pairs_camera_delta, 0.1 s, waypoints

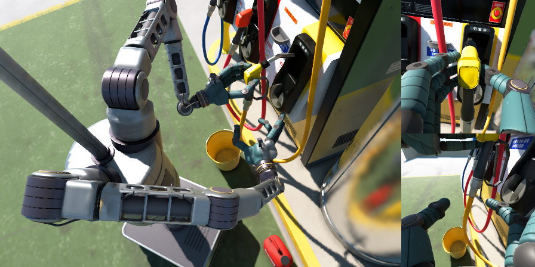R 248 -39 1413, -18 -77 61, 96 -26 -4, 94, tips 0 -63 232, 37 164 206, 0 59 234, -37 164 206. L 239 -274 1346, 91 -42 1, 35 73 -59, 48, tips 0 41 231, 37 -30 233, 0 -35 234, -37 -28 234. Camera 2184, -16 -47 -87

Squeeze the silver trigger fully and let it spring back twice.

R: position x=+0 y=+0 z=+0 rotation rx=+0.2 ry=+0.0 rz=+0.2 grip=-1 thumb thumb_x=+0 thumb_y=+0 thumb_z=+0 index index_x=+0 index_y=+0 index_z=+0 middle middle_x=+0 middle_y=+0 middle_z=+0 ring ring_x=+0 ring_y=+0 ring_z=+0 | L: position x=-13 y=+14 z=+9 rotation rx=-1.6 ry=-2.1 rz=+2.6 grip=-15 thumb thumb_x=+0 thumb_y=-22 thumb_z=-7 index index_x=+0 index_y=+11 index_z=-3 middle middle_x=+0 middle_y=+12 middle_z=-3 ring ring_x=+0 ring_y=+13 ring_z=-4
